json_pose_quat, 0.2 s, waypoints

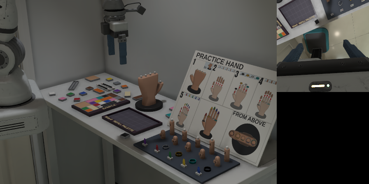R 404 -150 318, 0 0 -100, 0 -100 0, 110. Base. Camera -24 -1532 737, 32 88 -35, 94 -35 -4
{"arm": {"position": [0.404, -0.150, 0.318], "rotation": [0.000, 1.000, 0.000, -0.001], "gripper": 0.110}, "base": [0.000, 0.000, 0.000]}

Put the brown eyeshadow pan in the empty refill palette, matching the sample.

{"arm": {"position": [0.403, -0.150, 0.319], "rotation": [0.000, 1.000, 0.000, 0.000]}, "base": [0.012, 0.000, -0.002]}
